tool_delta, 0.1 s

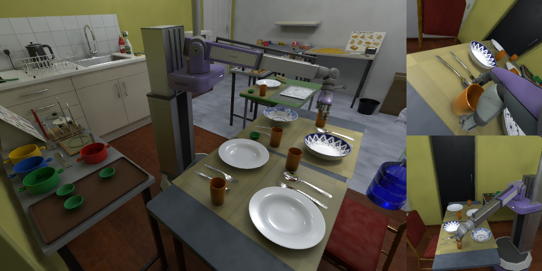R 696 539 1066, 0 100 0, -44 0 -90, 74, tips 15 3 122, 24 92 122, 7 92 123, -9 30 74, -19 32 68. Base. Camera 609, -1 53 85, 100 3 0

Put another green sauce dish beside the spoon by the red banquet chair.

R500500500500500500499t500500500i500500500m500500500r500501504l501501502 B500500500
